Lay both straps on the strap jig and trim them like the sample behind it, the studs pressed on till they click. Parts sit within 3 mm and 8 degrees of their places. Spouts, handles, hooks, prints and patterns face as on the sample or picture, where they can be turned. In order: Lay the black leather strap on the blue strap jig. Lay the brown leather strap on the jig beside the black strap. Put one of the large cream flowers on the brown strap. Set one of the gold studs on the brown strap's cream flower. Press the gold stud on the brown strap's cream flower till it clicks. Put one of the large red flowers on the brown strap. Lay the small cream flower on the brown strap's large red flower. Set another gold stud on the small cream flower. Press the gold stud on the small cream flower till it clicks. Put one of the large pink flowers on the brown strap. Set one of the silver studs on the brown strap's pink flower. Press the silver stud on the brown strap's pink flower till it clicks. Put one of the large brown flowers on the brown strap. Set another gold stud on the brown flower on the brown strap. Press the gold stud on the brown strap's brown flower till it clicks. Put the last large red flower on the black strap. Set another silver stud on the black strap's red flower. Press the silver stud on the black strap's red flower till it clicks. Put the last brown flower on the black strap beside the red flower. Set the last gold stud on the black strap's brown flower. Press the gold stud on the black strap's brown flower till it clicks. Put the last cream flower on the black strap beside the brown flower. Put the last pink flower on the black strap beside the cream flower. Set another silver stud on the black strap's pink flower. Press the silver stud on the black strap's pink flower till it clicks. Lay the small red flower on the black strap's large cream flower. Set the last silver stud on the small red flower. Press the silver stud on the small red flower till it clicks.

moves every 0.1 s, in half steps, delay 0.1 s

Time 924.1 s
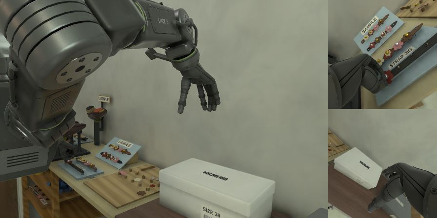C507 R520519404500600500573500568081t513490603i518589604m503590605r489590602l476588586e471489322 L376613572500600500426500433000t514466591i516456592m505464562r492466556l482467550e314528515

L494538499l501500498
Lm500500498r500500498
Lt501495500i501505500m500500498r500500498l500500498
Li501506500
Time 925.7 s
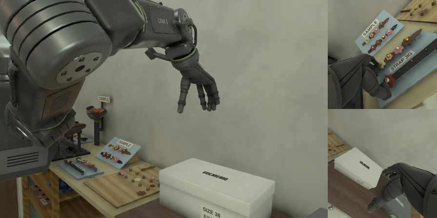C507 R520519404500600500573500568081t513490603i518589604m503590605r489590602l476588586e471489322 L379609570500600500425500434027t512488591i513434592m505464561r492466555l482467549e312527514

L607490422500524500500
L615496416499526498500
L616500415500526500500
L617498412500526497500
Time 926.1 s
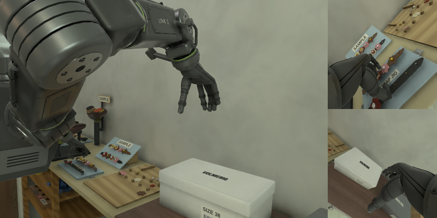C507 R520519404500600500573500568081t513490603i518589604m503590605r489590602l476588586e471489322 L396607558499600500417500445028t512489591i513433592m505463562r492466555l482467550e316528517

L617500412500526500500e568504549
L617498412499526498500e578502549
L617498412500526500500
L615498413500526500500
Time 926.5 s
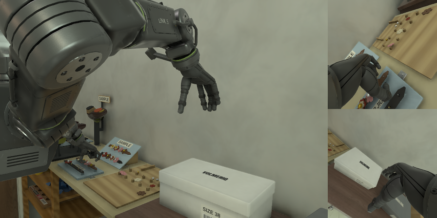C507 R520519404500600500573500568081t513490603i518589604m503590605r489590602l476588586e471489322 L415607544500600500410500457028t512489591i513433592m505463562r492466555l482467550e326529525

L615498413499526498500
L615498413499526498500
L615500413499526498500
L617500412502526499500e625512525
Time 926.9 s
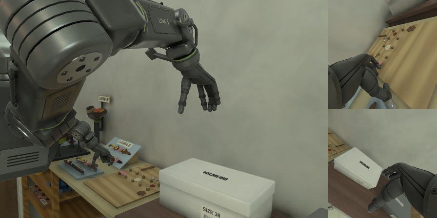C507 R520519404500600500573500568081t513490603i518589604m503590605r489590602l476588586e471489322 L434607531499600500404499471028t512489591i513433592m505463562r492466555l482467550e342530532

L617500412500526497500
L617498412500528497500
L616498415499528498500
L615502413500528500500
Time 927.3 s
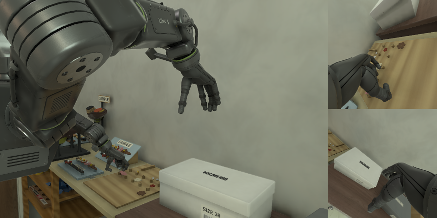C507 R521519404500600500573500568081t513490603i518589604m503590605r489590602l476588586e471489322 L453607517500600500401500485028t512489591i513433592m505463562r492466555l482467550e362532535

L613508415500526500500e630510482
L607520419500526500500e626516472
L597532426499524498500e614520466
L575540443500520497500e590524467
